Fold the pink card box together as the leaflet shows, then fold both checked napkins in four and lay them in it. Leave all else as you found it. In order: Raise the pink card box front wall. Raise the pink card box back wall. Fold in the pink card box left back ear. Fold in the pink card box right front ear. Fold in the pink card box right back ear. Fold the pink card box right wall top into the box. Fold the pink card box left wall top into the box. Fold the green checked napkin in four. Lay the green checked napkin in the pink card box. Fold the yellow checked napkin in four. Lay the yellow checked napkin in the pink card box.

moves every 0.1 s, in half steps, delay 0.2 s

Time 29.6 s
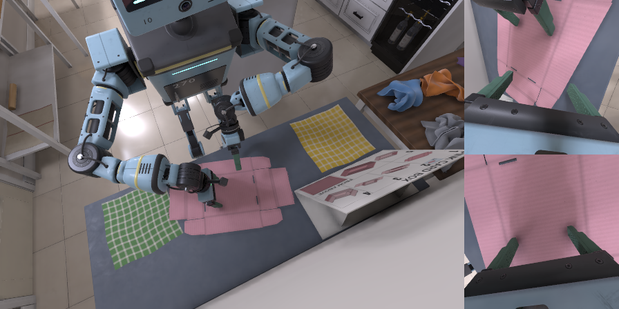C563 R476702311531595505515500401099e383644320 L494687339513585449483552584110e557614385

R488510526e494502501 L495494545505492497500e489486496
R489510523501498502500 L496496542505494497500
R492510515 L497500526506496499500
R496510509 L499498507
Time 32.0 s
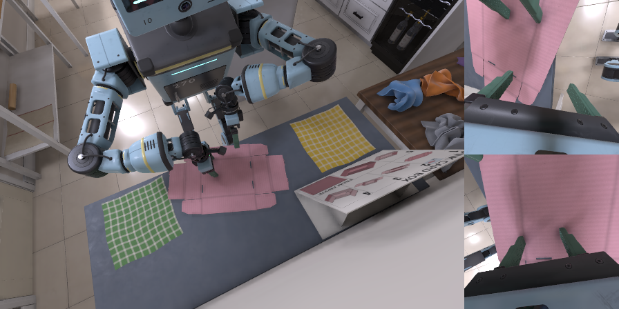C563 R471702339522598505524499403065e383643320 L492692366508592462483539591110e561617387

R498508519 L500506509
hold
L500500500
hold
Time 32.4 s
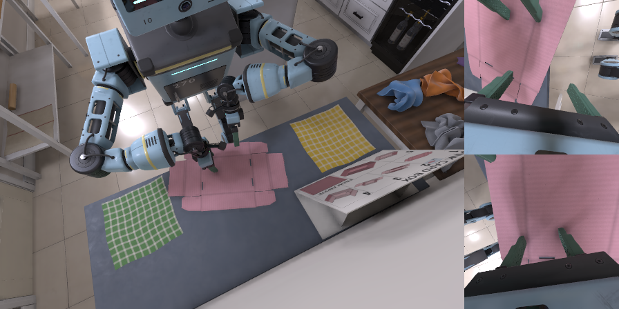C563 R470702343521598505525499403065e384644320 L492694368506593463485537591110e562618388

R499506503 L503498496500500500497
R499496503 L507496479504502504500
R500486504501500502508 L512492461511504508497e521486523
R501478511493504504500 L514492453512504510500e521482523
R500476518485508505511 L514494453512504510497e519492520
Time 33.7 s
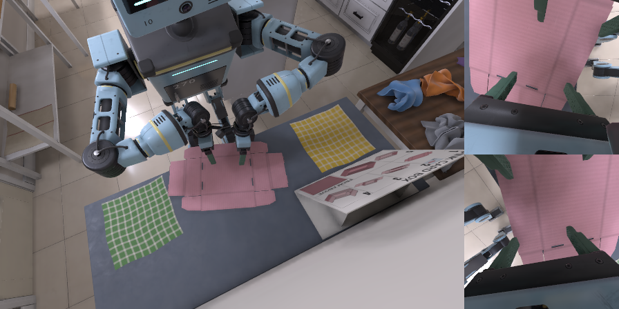C563 R469695351512597481513479403096e399638319 L497692347488598482488517598095e568618394

R501498515483510506500 L497516462510504511500
R500504513483508506500e552486510 L496520464510504511497
R498512505489506505500e532490506 L496524464512504510500
R499518498e507502501 L495522467511504508497
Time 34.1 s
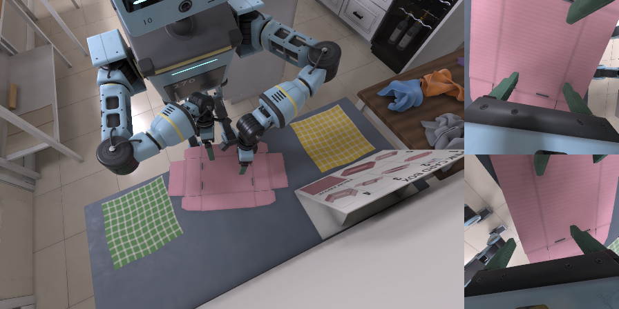C563 R469694355505594467507467406110e411636320 L497695338480598491491507599089e565623391

R499522494 L495520480504504504500
R500522491 L497516495501502502497
R502524490 L502512499
R501526488 L502512499500500500497
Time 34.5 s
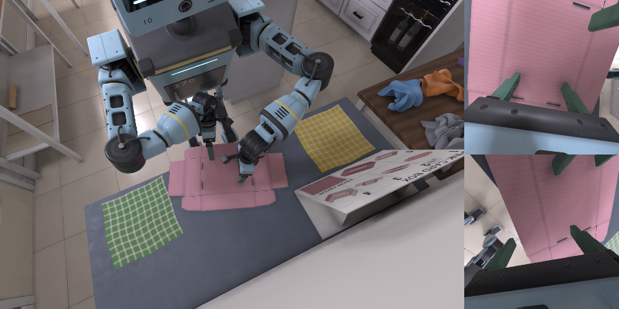C563 R469697355502593462505462407110e415636321 L495700332474597499494500600083e561628387

R499526485 L500514500
R499524485 L500514500500500500497
R502516490
L501510502500500500497
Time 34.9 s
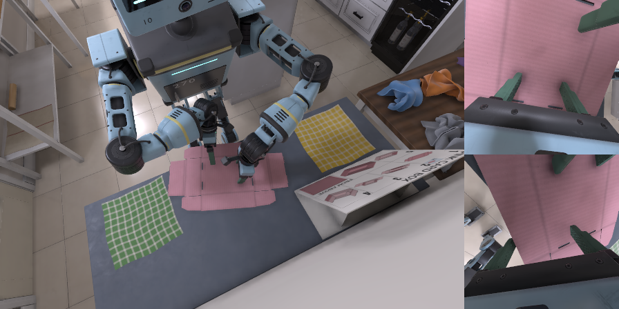C563 R469703353502593463505463407110e413639321 L496702331474597499494500600077e561630387

hold
hold
R500496496
R500490491
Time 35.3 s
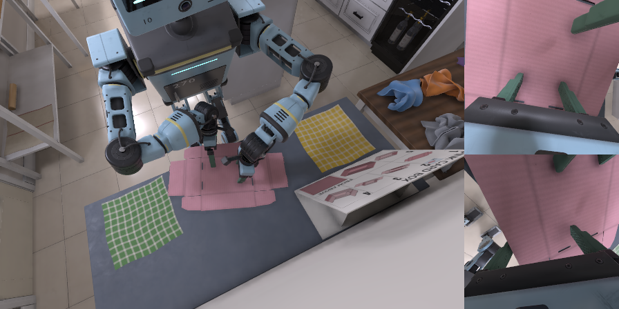C563 R469705351502593463505463407110e412640321 L496702331474596498494501600072e561630387

R500486491
R502482490
R502480490 L501510502502500499497
R503478487 L499510503502500499496
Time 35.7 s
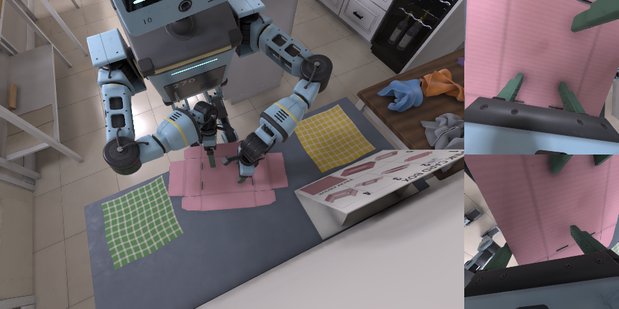C563 R469703351502593463505463407110e411639321 L496702331474596498494500600072e561630387

R502476486
R504474485
R505476482
R505476479
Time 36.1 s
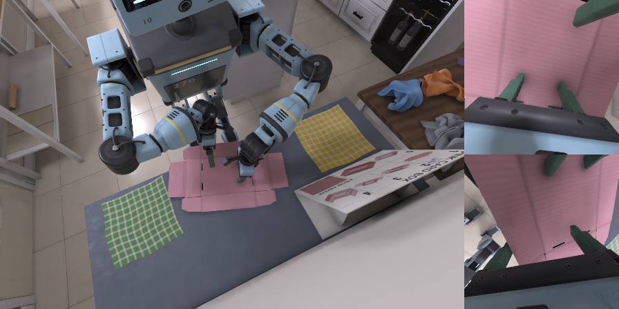C563 R469699349502593463506463407110e410636320 L495702331474597498493501600068e561630387

R505480478504502498500e485482496 L500512504502500499503
R505484478508502498500e477480494
R504488476511502499500e472490494
R504494476516502501500e470496495
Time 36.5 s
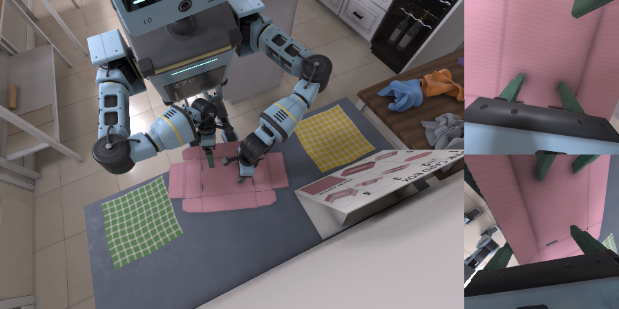C563 R469695347502593463506463407110e408633319 L496702331474597498493501600068e561630387

R504500476521502501500e470506497
R504502476518502500500e472510498
R503504483511502499500e484504499
hold
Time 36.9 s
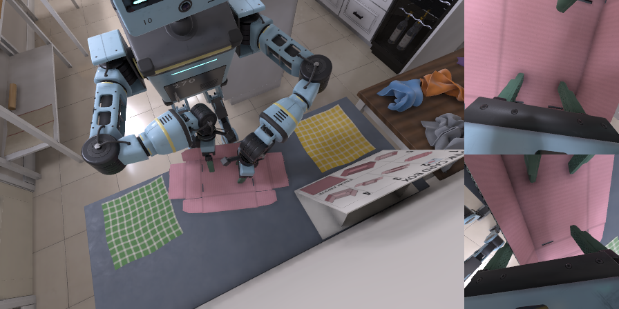C563 R470693342501597476507476403110e402632319 L496702331474597498493501600070e561630386

hold
R502506499496502500492
R500506504
R500506509496500500492
